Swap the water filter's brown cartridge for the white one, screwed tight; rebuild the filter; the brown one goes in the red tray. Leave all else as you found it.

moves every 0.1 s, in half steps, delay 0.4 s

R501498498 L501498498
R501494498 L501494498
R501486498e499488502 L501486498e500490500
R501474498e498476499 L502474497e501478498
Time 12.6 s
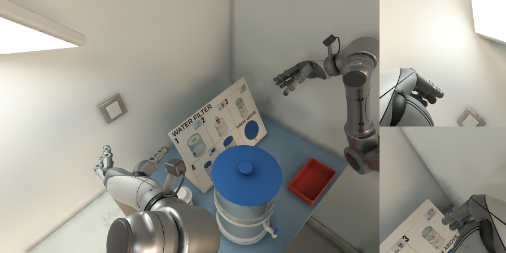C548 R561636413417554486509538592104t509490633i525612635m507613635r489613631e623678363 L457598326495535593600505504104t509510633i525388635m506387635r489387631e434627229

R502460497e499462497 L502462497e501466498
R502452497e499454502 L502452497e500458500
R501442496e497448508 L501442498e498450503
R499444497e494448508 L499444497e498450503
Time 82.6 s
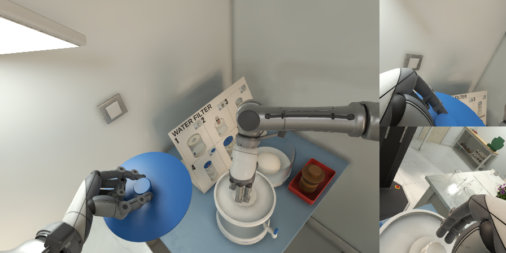C548 R519666336498600500473500404049t513518634i525583636m507583635r489543571e600594322 L463600306571559539548500412014t515470633i518428635m507451568r489454560e410582183

R503498497 Lt506464485
Lt506464485
Lt506464485
Lt506464485
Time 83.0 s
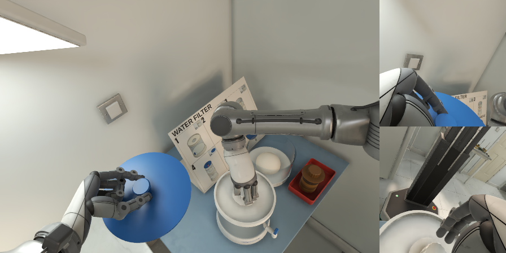C548 R519666336500600500516500401049t513518634i525583636m507583635r489543571e585593321 L462600306571558539548500412014t515470633i518428635m507451568r489454560e410582183

R501498498 Lt506464485
R501498498 Lt506464485
R501498498
hold
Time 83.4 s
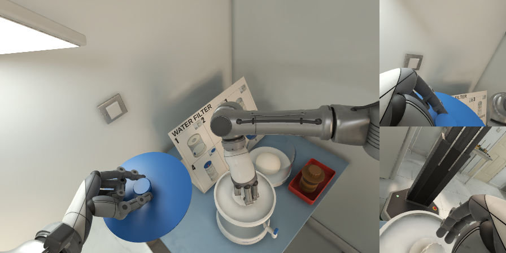C548 R519666335500600500517500401049t513518634i525583636m507583635r489543571e585593321 L463600306571559539548500412014t515470633i518428635m507451568r489454560e409582183

hold
R502510496t500502500i500496500m500497500
R502520496500502500500t501505500i500494500m500495500
R502524496i500494500m500495500
R503516499500504500500t501504500i500494500m500495500
R503510499t501503501i500494500m500495500
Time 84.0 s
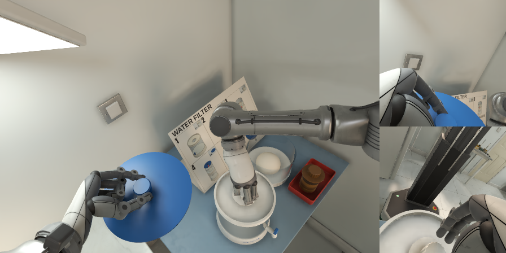C548 R518666336500600500517500401049t513518634i525583636m507583635r489543571e584593321 L463600306571559539548500412014t515470633i518428635m507451568r489454560e409582183

R503502497502506501500t500503501i500498500m500495500
R503500499502512501500t501504500m499500500e499496502
R503500499500518500500t501508498i499494498m499496498
R502498501500528500500t502523494i499487497m499489496r500500498
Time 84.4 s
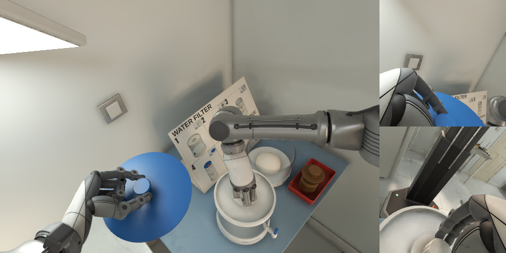C548 R518670335500600500515500401038t514523634i525576636m507577635r489543571e583595319 L463600306571559539548500412014t515470633i518428635m507451568r489454560e410582183

R503498499500540500500t503534488i498479494m499481493r500500497
R503498499502568501500t504537485i497478493m500481492r500500497
R503500499502594501500t504538485i496477493m500481493r500500497
R504500500501610503500t504538485r500500497e611512498
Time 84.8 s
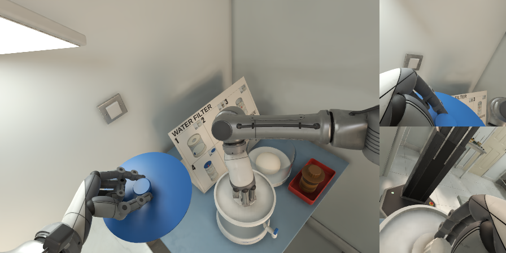C548 R518671335500600500508500400034t514525634i526575636m507576636r489543571e585595320 L463600306571559539548500412014t515470633i518428635m507451568r489454560e410582183

R504500500501612503500t504538485r500500497
R504502500501612503500t504538485r500501497
R504504500501612503500t504538485r500501497
R503504499501610503500t504538485r500501497e579548462
